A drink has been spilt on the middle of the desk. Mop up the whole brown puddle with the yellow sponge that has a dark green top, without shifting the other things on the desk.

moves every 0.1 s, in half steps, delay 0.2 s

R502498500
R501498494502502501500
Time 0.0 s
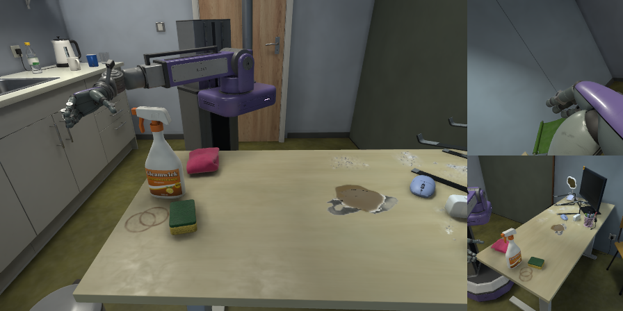C527 R398552420553530421418495443093t515490622i521603619m504605623r487605619l472601598e413541492

R498494484507504503500
R496490466514506507500
R494484448519510510500
R496480429525514513500
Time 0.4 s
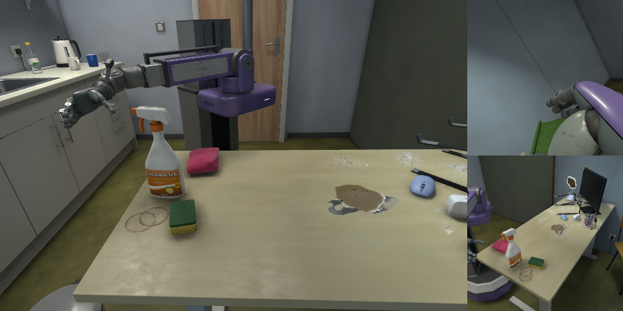C527 R397552418551534421417496445093t515490622i521603619m504605623r487605619l472601598e414539489

R501474416530518516500
R513470407533520517500
R527470403533520517500
R541472404533520517500
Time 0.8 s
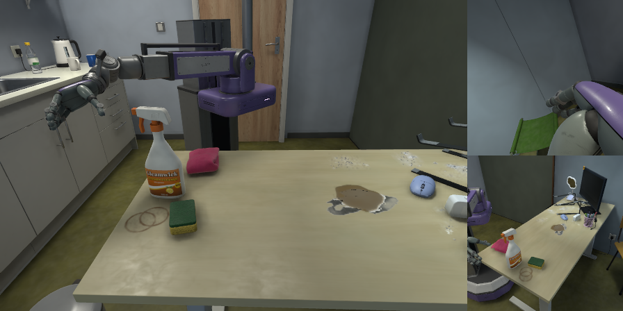C527 R396549405541551424412498452093t515490622i521603619m504605623r487605619l472602598e416531478

R555476403533520517500
R572480405533520517500
R586490410533520517500
R598500420533520517500
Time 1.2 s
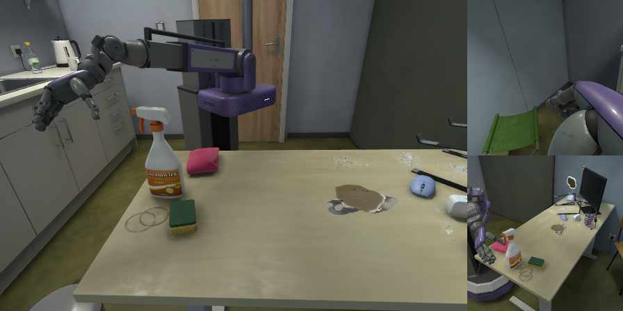C527 R404545386525570433407498463093t515490622i521603619m504605623r487605619l472602598e428518456

R606514428531518518500
R611528439528516516500
R612544451526514515500
R609558464525514511500
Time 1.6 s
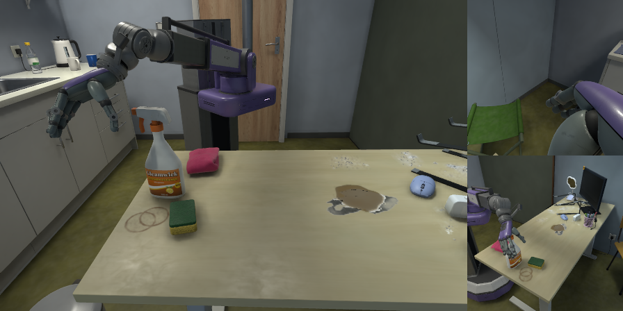C527 R425547370507586449403493475093t515490622i521603619m504605623r487605619l472602598e455512429

R606570478521512510500
R599580491516508507500
R594588505509504504500
R587594519
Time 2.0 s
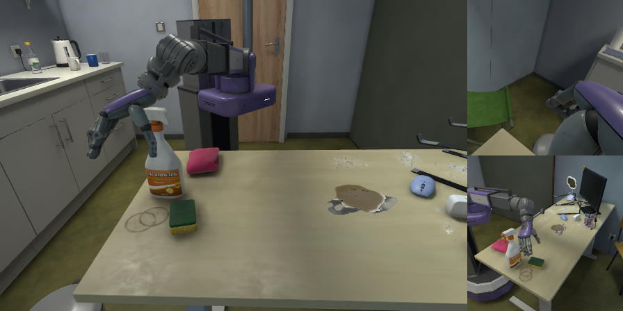C527 R444560365497592461402490482093t515490622i521603619m504605623r487605619l472602598e476521418

R577596531
R567594540
R555582543
R542566540
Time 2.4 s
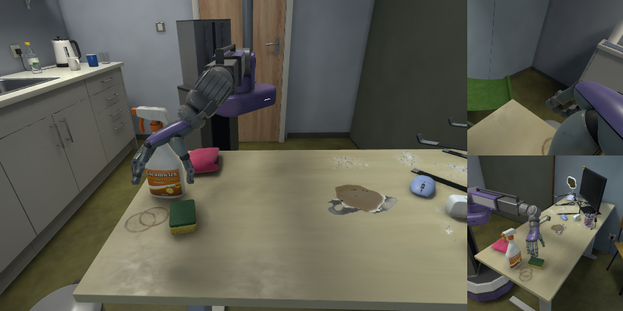C527 R458577369496593462402489483093t515490622i521603619m504605623r487605619l472602598e487533420

R528546532
R515526519
R506510509
hold
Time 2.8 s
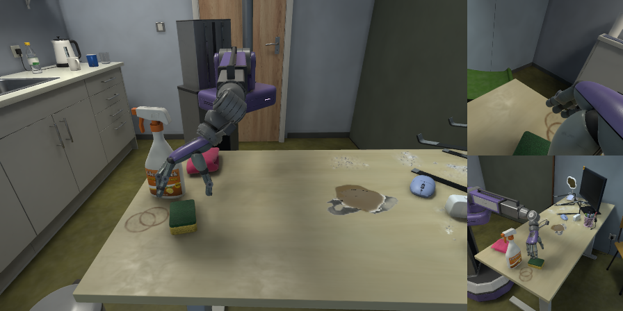C527 R466589376497593462402489482093t515490622i521603619m504605623r487605619l472602598e495545428

hold
hold
hold
hold
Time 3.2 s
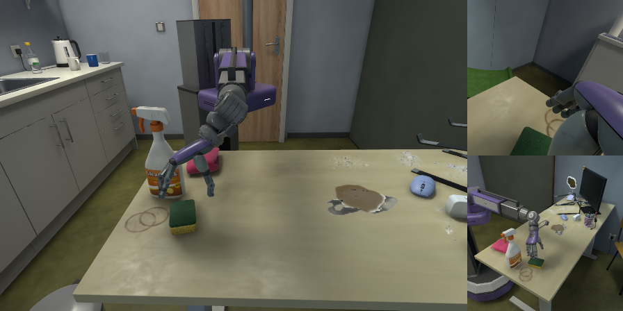C527 R466589376497593463402490482093t515490622i521603619m504605623r487605619l472602598e495546428

R499496502
hold
hold
hold
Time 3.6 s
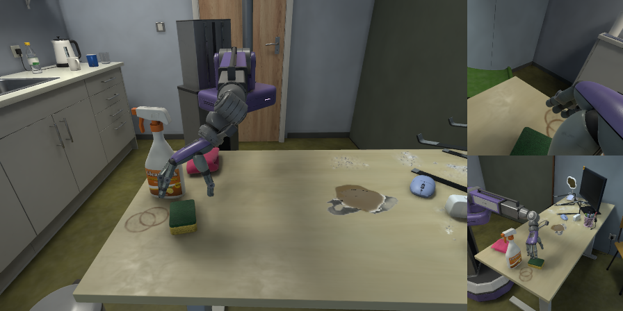C527 R466589376497593463402490482093t515490622i521603619m504605623r487605619l472602598e495546428

R496508501t500502500i500498501m500498500r500498500l500499501
R492518500t500505500i500496501m500495500r500495500l500497502
R485536499i500496501
R482548500t500504500i500497501m500495500r500496500l500497502
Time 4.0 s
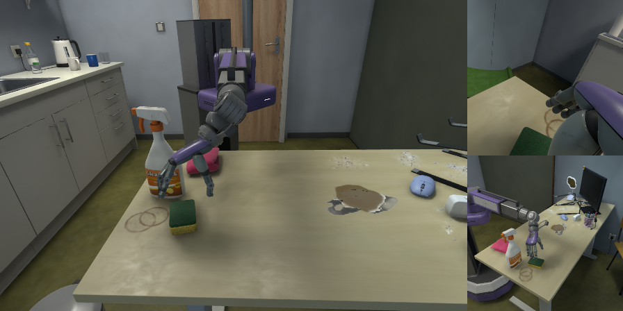C527 R466590376497593463402490482093t515491622i521603619m504604623r488604620l472601599e495546429

R482556500t500504500i500499500m500495500r500496500l500497502
R486556501t500504500r500496500l500497502
R492550502i500497501m500497500
R495540503t500503500i500499500m500499500
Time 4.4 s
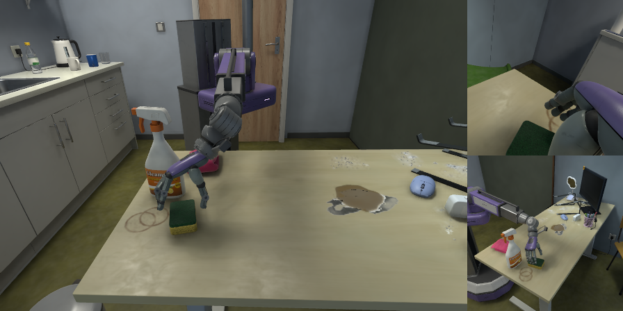C527 R462600376497593463402490482087t515497622i521599620m504598623r488598620l472597601e492553428

R499528502t500511500i500494501m500496500
R499518502t500501500i500498501m500499500
R500510502t500498500
R500502502
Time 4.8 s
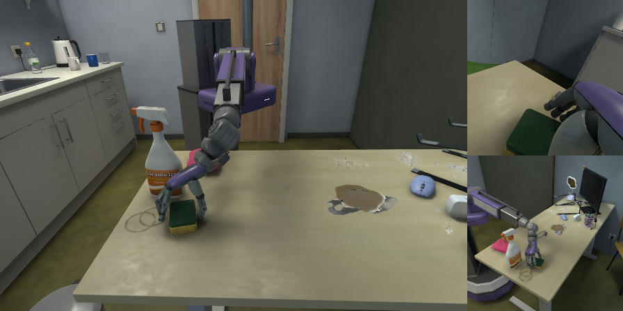C527 R462608376497593463402490482075t515505622i521594622m504594623r488596620l472595602e491561428

Rm500501500
hold
hold
Rt500503500i500497501m500496500r500497500l500497501
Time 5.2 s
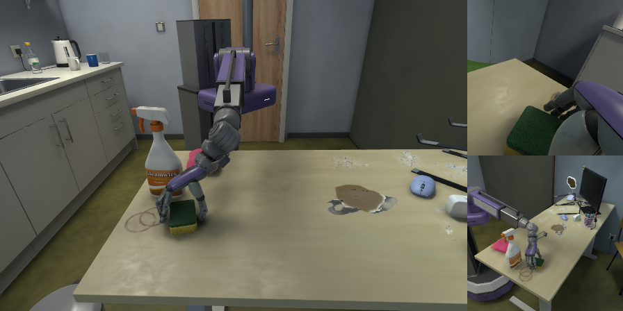C527 R462608377497593463402490482081t515500622i521595621m504595623r488596620l472595602e491561428

Rt500507500i500493501m500493500r500494500l501494502
Rt500510500i500491501m500490500r500491500l501492503
Rt500511500i500489501m500489500r500489500
Rt500509500m500489500r500489500l500495502
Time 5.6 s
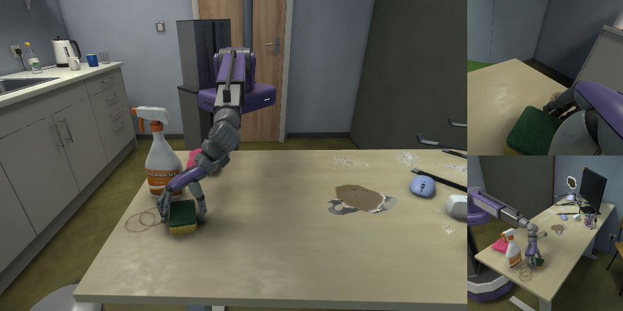C527 R462608377497593463402490482068t515505622i521589623m504589623r488591620l472590604e491561428

Rt500507500i500493500m500495500r500496500l500494502
Rt500507500m500495500r500496500l500496501
Rt500507500i500495500r500496500l500496501
Rt500505499m500496499r500493500l500494501
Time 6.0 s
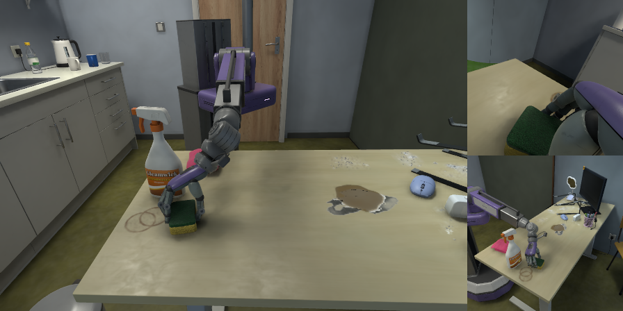C527 R462608377497593463402490482056t515511623i521582623m504582623r488582620l472583606e491561428

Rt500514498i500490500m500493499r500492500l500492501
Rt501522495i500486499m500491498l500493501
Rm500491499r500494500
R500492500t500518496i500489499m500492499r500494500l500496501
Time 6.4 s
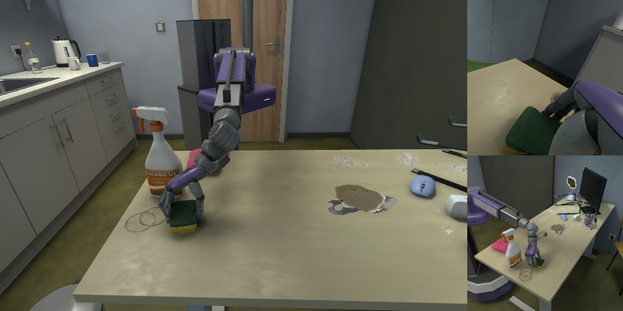C527 R462608377497593463402490482045t516516622i521576623m504576623r487576620l472576607e491561428

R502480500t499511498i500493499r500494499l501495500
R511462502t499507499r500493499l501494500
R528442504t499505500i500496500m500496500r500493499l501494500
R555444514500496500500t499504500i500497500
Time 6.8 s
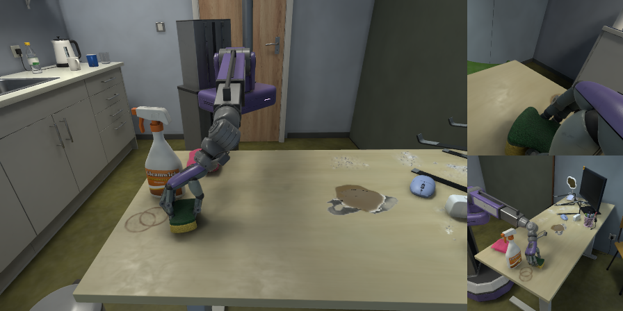C527 R462606376497593463402490482036t517521621i521572623m504572622r487572620l472572608e491560428

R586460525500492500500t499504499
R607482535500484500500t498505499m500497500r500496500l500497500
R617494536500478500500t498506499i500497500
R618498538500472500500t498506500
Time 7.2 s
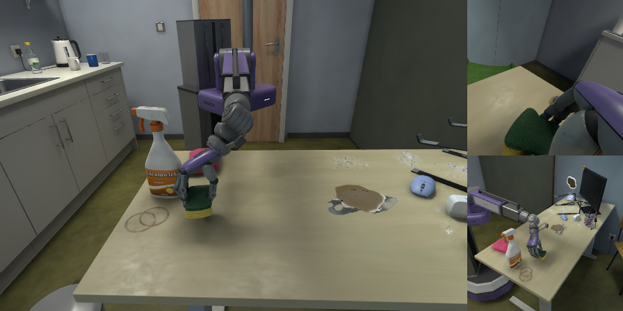C527 R476597380498593463403489478041t517515622i521572623m504571623r487568620l472568608e502552434

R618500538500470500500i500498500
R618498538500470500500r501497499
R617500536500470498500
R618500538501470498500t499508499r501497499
